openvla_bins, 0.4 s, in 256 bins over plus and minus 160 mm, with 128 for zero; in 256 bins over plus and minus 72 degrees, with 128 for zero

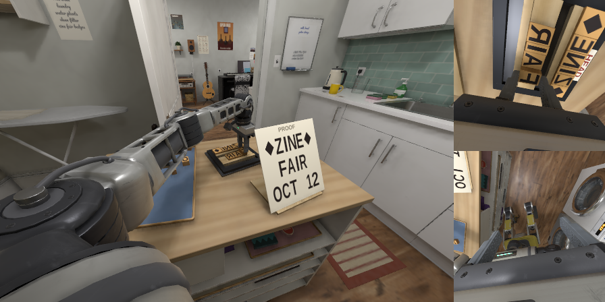R 299 -3 -26, 0 85 52, 71 37 -60, 110. L 75 -17 700, 6 84 55, -46 -46 76, 39. Base. Head 45 32. Camera 413, 0 -85 -52

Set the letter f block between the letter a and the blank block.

128 128 128 128 128 128 255 133 126 130 126 126 131 76 128 128 128 128 128
